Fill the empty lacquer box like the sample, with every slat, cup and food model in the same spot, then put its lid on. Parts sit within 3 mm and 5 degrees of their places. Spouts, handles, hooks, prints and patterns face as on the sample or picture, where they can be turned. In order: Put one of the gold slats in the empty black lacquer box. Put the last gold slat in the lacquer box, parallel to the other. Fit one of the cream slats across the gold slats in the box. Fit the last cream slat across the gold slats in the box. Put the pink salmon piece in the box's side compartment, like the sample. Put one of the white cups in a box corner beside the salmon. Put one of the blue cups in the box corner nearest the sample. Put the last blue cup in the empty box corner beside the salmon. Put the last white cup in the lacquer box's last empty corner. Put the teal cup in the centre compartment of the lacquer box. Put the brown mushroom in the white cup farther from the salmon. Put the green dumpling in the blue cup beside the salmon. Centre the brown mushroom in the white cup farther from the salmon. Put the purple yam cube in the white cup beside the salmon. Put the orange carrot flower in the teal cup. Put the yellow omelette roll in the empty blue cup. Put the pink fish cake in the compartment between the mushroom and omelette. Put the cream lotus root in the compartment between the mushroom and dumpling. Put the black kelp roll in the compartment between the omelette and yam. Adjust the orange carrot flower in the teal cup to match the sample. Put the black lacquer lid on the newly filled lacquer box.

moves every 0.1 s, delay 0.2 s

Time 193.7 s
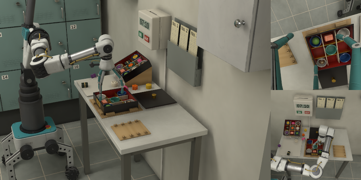C526 R457738730500600500540500592165t500407700i576544701m424544701e373690710

hold
Rt500505500i494496501m506497501
Rt500522506i480488506m520488506
Rt500523506i480488506m520488506
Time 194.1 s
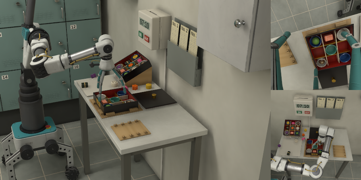C526 R457738730500600500540500592175t500404699i583548700m417548700e373690710

Rt500523504i480489504m520488504
Rt500523503i480488503m520488503
Rt500523502i480488502m520488502
Rt500523500i480489500m520489500
